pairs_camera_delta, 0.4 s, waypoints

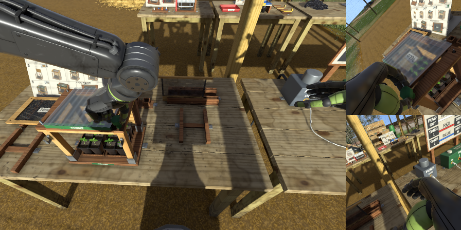R 376 -54 444, -55 -5 83, 73 -51 46, 79, tips 15 0 124, 21 94 125, 4 94 125, -12 93 122, -28 95 107. L -160 10 445, -4 65 76, 95 26 -17, 20, tips 15 -29 124, 24 -64 125, 6 -64 125, -10 -40 61, -21 -40 55. Base. Head 2 48. Camera 609, 0 -67 -74

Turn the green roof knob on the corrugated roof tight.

R: position x=+0 y=+0 z=+0 rotation rx=+0.0 ry=+0.0 rz=+0.0 grip=+1 thumb thumb_x=+0 thumb_y=+1 thumb_z=+0 index index_x=+0 index_y=+0 index_z=+0 middle middle_x=+1 middle_y=+0 middle_z=+0 ring ring_x=+0 ring_y=+0 ring_z=+0 little little_x=+0 little_y=+0 little_z=+0 | L: position x=-3 y=+1 z=+2 rotation rx=-1.5 ry=+23.9 rz=+27.2 grip=-15 thumb thumb_x=+2 thumb_y=-25 thumb_z=-9 index index_x=-2 index_y=+13 index_z=-4 middle middle_x=+0 middle_y=+13 middle_z=-5 ring ring_x=+0 ring_y=-1 ring_z=-4 little little_x=+0 little_y=+0 little_z=-3 | base forward=+0 left=+0 turn_left=+0.0 | head pan=-0.6 tilt=-0.2
